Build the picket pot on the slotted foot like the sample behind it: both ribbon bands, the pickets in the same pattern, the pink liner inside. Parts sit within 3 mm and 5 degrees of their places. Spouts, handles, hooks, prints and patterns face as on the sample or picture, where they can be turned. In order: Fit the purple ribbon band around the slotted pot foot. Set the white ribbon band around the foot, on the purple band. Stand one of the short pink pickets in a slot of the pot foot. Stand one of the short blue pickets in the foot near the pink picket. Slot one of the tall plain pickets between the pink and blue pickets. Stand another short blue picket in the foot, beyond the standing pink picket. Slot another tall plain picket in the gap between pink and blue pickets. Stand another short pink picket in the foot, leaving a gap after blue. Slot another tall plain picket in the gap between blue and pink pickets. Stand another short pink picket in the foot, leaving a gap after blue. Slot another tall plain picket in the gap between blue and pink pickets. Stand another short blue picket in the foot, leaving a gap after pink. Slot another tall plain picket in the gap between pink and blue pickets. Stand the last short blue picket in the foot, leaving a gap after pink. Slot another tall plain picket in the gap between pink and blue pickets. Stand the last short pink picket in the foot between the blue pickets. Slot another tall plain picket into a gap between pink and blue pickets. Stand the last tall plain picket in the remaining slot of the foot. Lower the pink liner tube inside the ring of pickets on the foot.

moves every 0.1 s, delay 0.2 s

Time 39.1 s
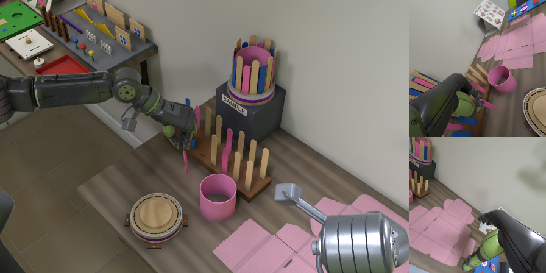C547 R554654329501600500571500571096t515488623i521606624m504606625r487607622l472604602e539649249 L484716438511599498403511522000t515462624i517450625m506455563r490458556l478459551e384669430

L482500469499543500500
L482500468499544500500e522501499
L482501468499544501500e524500498
L481501467500543501500e525500498
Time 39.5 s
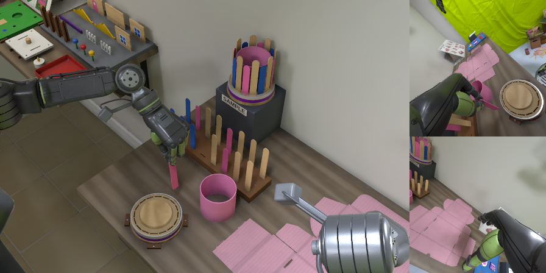C547 R554654329501600499571500571096t515488623i521606624m504606625r487607622l472604602e539649249 L477715425509599491435512575000t515462624i517450625m506455563r490458556l478458551e390671430

L481502466500543501500e525501497
L482502469499540501500e523501496
L484502473499535501500e522501496
L488501479500526501500
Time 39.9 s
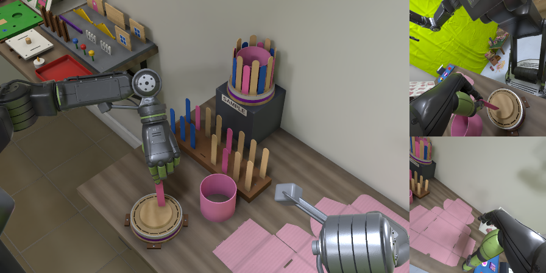C547 R554654329501600499571500571096t515488623i521606624m504606625r487607622l472604602e539649249 L470715411502599488491513599000t515462624i517450625m506455563r490458556l478458551e399671429

L492501487500517501500
L495501493500508501500t503489496i500504498r500499500
L498501497500502501500
L499501499
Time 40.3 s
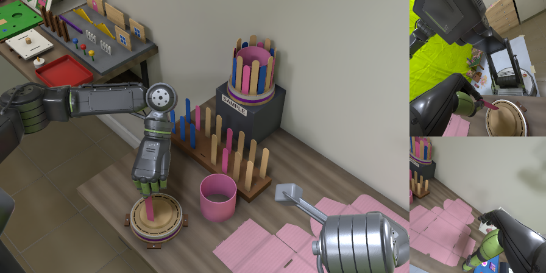C547 R554654329501600500571500571096t515488623i521606624m504606625r487607622l472604602e539649249 L465715404497599487524513596000t515462624i517450625m506455563r490458556l478458551e404671428

L499501500
L499501500500500500500
hold
hold
L496504494500501500500
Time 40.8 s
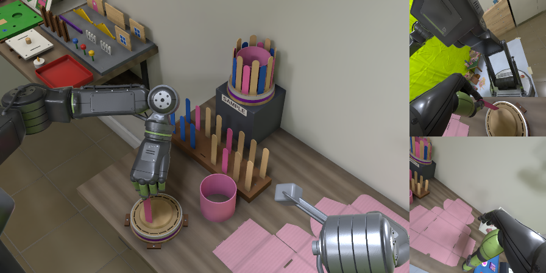C547 R554654329501600500571500571096t515488623i521606624m504606625r487607622l472604602e539649249 L465715404496599487525513596000t515462624i517450625m506455563r490457556l478458551e404671427

L492506489
L492507489501501500500
L494506493
L497505496
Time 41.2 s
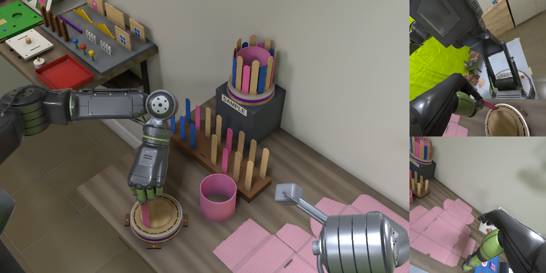C547 R554654329501600500571500571096t515488623i521606624m504606625r487607622l472604602e539649249 L463717400496599488526513596000t515462624i517450625m506455563r490457556l478458551e402673428

hold
hold
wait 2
L500500499500501499500
L500501499
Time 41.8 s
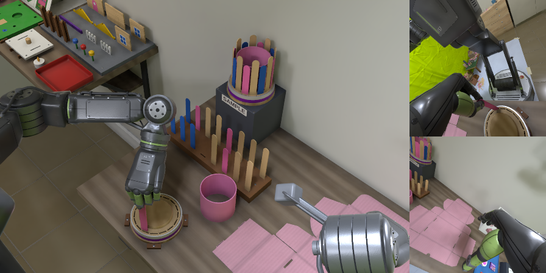C547 R554654329501600500571500571096t515488623i521606624m504606625r487607622l472604602e539649249 L462718399496599488526513596000t515462624i517450625m506455563r490457556l478458551e402673427

L500504498
L500507497
hold
hold
